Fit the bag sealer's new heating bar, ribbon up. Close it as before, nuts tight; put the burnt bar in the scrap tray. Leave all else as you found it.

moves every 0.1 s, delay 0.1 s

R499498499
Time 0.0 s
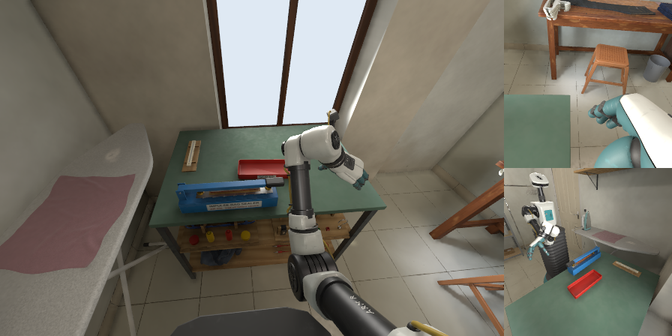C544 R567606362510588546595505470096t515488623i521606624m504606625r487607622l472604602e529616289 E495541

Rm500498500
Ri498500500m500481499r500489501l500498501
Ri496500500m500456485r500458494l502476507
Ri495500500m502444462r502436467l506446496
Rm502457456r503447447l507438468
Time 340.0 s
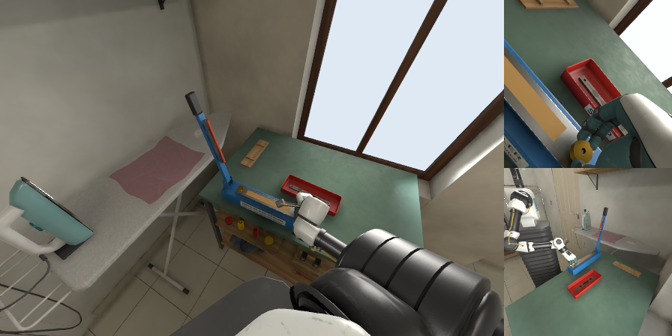C546 R542671357499600501527500596019t516529624i524564625m506562625r490542556l478542551e583613266 E467546

R498498500499551499500
R498498500499546499500
R498498500500536499500
R499498501500520499500
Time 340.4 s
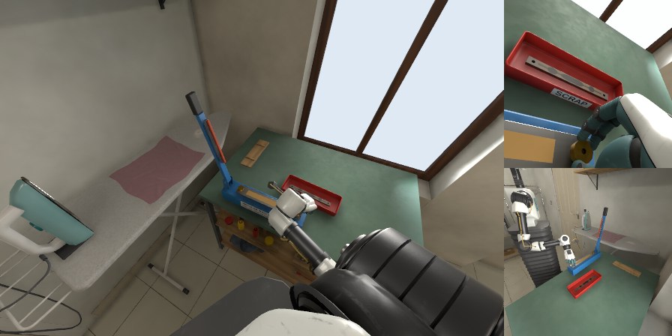C546 R543671357500600500579500561019t515529624i524564625m506562625r490543556l478542551e561627268 E467546

R499498500
hold
hold
R499498500500498500500t503515496i499492498m500494498
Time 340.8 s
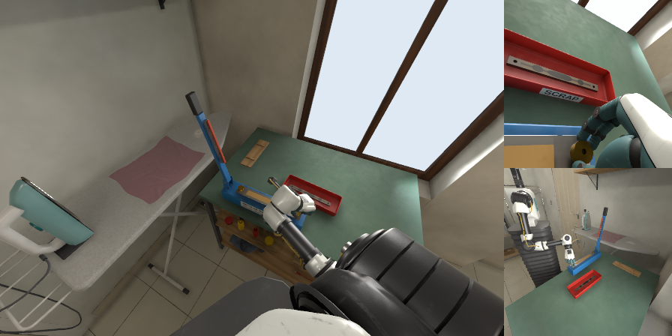C546 R542671357501600501586499552019t514529624i523563625m506562625r490543556l478542551e555628270 E467546

R499498500500495500500t501506498i500497499m500497499
R499498500500487500500t500499500i500501500m500501500
R499498500500477500500t500497500i500503500m500503500
R499498501500461500500t499496500i500505500m500505500
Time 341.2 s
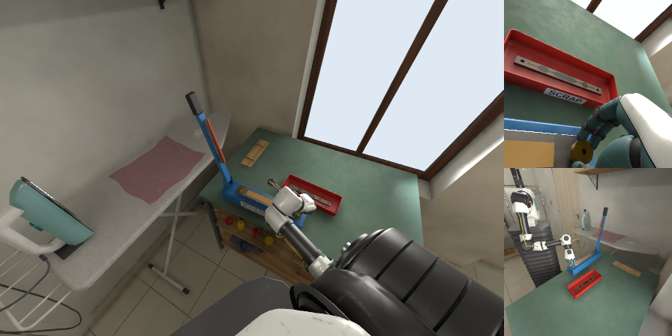C546 R542671357501600501580499561021t515527624i524565625m506563625r490543556l478542551e557628269 E467546

R500499500500449500500
R500499499500441500500i500502500
R499499499500439500500t500499500m500502500r500499501l500499501
R498499499499439501500
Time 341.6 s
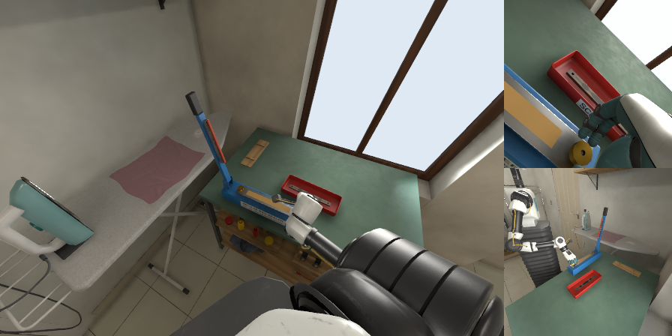C546 R543671357501600501525499597029t514524624i524569625m506568625r490543556l478542551e577618265 E467546

R498499499499440501500r500499504
R498498500500447501500t501500500i500501500m500501500r500499503l501498505
R499498500500453501500r500499507l501499504
R499498501500461500500
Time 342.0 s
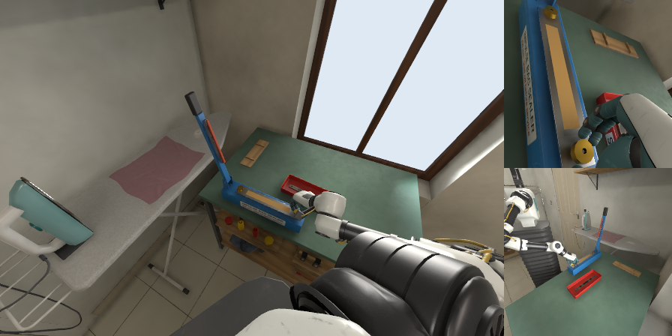C546 R542671357500600500453500588030t515524624i524569625m506569625r490541560l478540554e599593276 E467546

R499498501500468500500l500500502
R499499501500473500500r500500502
R500499500500475500500r500500502l500500502
R500499500500477500500
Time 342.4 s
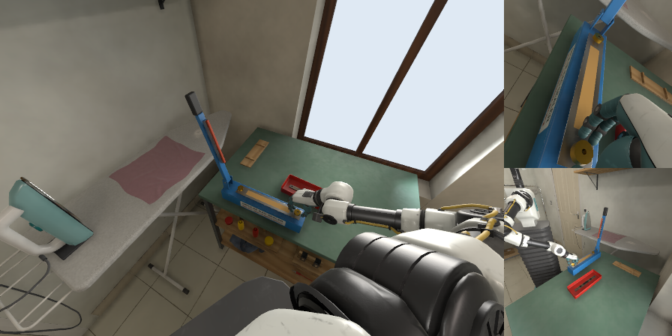C546 R542671357500600500421500561030t515524624i524570625m506569625r490541565l478540557e602579289 E467546

R500498499500477500500l500500502
R498498498499476500500
R498497498499475500500
R497498499499471500500l501500501
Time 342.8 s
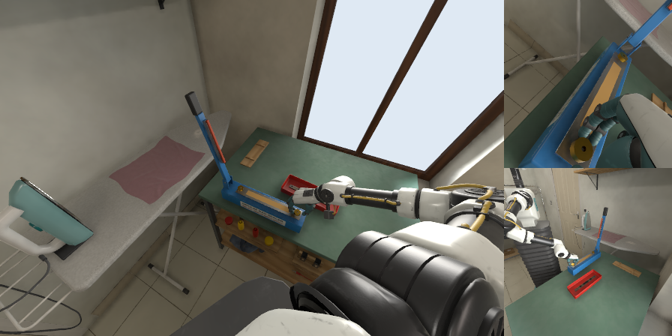C546 R543671357500600500406500534030t515524624i524570625m506569625r490541566l478540559e601574296 E467546

R498498499500463500500
R497498499500457500500l501499501
R498498499500453500500
R499499499500452500500
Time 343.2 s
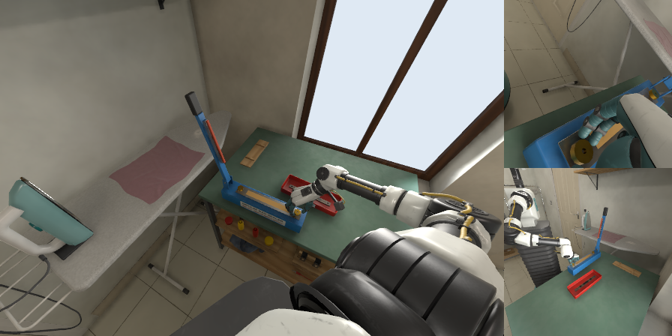C546 R542671357500600500401500486030t515524624i524570625m506569625r490541566l479539560e595586297 E467546

R499499499500452500500
R499499499500454499500
R499499499499463499500
R500499499499478498500
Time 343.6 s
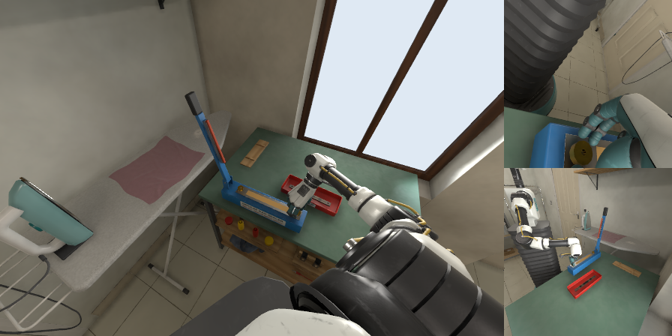C546 R542671357498600500427499432030t515524624i524570625m506569625r490540566l479539560e580602301 E467546

hold
hold
hold
hold
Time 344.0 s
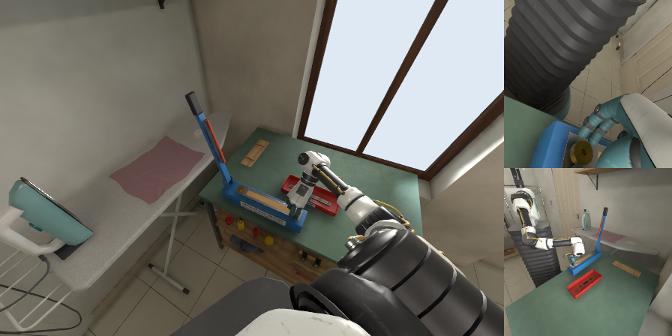C546 R542671357500600499436499423030t515524624i524570625m506569625r490540566l479539560e574606304 E467546

hold
Rt500505500i500496500m500495500
hold
Ri500496500
Rt500501500i500495500m500495500
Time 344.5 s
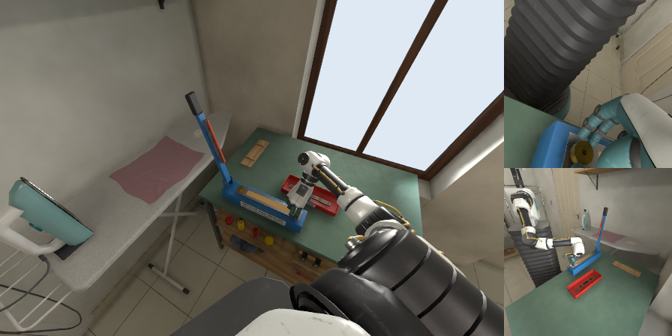C546 R542671357500600499436499423024t515527624i524567625m506566625r490540566l479539560e574606303 E467546

Rt500499500m501500500
Ri500495500
Rt500506498i499499499m500497498r500500499l500500499
R500499500t501512497i499496498m499494498r500500497l500500497
R500499500500504500500t501509499i499498499m499495499l501500497
R499498500500512500500t501508499i499496499m500495499r500500497
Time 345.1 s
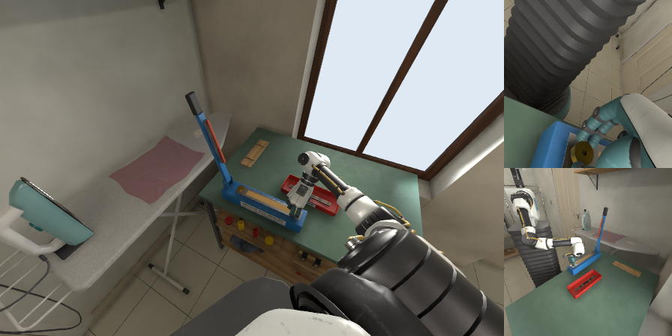C546 R542671357500600499436499423021t515528624i524564625m506565625r490540565l479539559e574606304 E467546

R499498499501524500500t501509498i499495499m500494498r500500497l501501497
R499499499501538500500t501510497i499494498
R500499499501547500500t501511497i499493498m500493497r500500497
R500498500500550501500t501513496m500493497r500500497l500500498
